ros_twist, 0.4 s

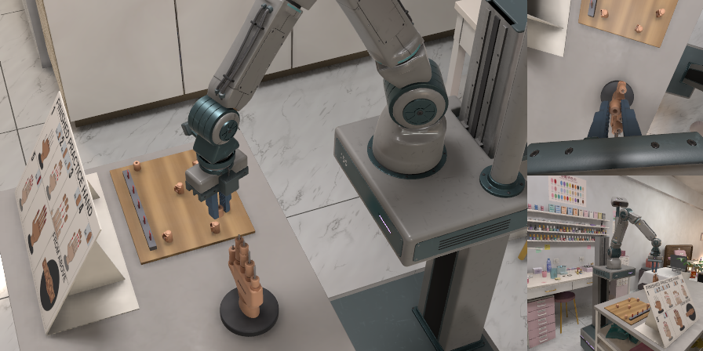R 491 55 245, 1 0 -100, -94 -34 -1, 16. Base. Camera 796 1143 1470, -24 -66 -71, -93 35 -1

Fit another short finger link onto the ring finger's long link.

twist: {linear: {x: -0.055, y: 0.175, z: -0.003}, angular: {x: 0.02, y: 0.00, z: -0.51}}
gripper: {position: 0.006}
cmd_vel: {linear: {x: 0.000, y: 0.000}, angular: {z: 0.000}}
